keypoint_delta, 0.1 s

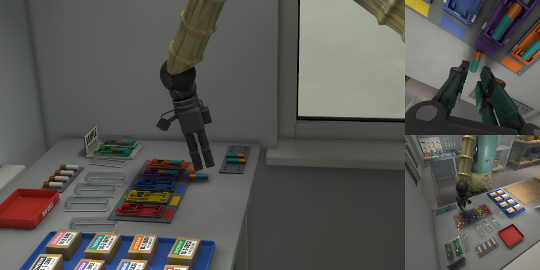R -23 599 1424, 22 98 1, -7 0 100, 23. Base. Camera 655, -1 35 94, 100 4 0

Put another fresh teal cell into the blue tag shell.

R501507500501499501500499501 B500500500
